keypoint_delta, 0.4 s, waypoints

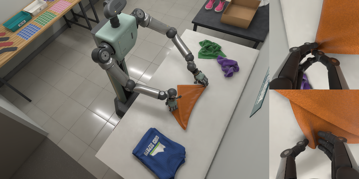R 126 1447 690, 0 100 -5, 49 -5 -87, 26, tips 0 -25 145, 23 19 146, 0 19 146, -23 18 146. L 455 1424 894, 56 76 -34, -63 65 42, 0, tips 0 3 143, 23 1 142, 0 -15 149, -23 8 141. Base. Camera 2266, -12 84 53, 99 14 0

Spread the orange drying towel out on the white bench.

R502503495506499490493500512t500508500i500494500m500494500r500492500 L500500500503497498498503502t500481488i500502499m500522491r500500499 B500500500
